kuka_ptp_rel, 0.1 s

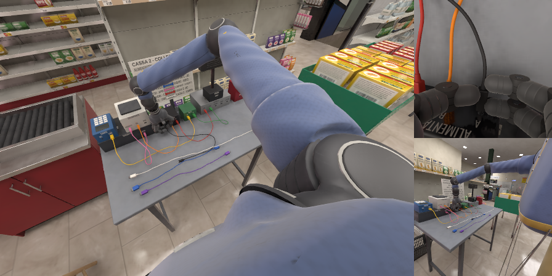R joints 94 27 -121 85 -69 -4 61, 852 -246 37, 7 -20 -98, 5 98 -19, 4, tips 0 -15 158, 15 11 159, -15 13 160. Torso joints 852. Base. Head -36 50. Camera 122 -51 783, 52 -38 -77, -59 -81 0

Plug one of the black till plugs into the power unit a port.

PTP_REL {A1 -0.01, A2 -0.02, A3 0.01, A4 -0.09, A5 -0.01, A6 0.03, A7 -0.06}
GRIP(0.0)
